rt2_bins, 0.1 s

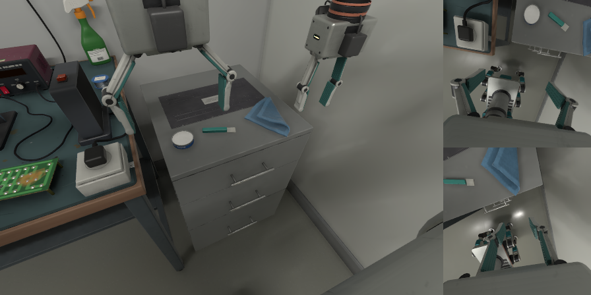R 526 -401 945, -1 0 -100, -10 -100 1, 62. L 491 -65 1018, 0 0 -100, 0 -100 0, 144. Camera 224 -30 1225, 63 -26 -73, -38 -93 0

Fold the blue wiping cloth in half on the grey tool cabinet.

0 144 131 121 128 128 125 170 128 128 128 128 128 128 0
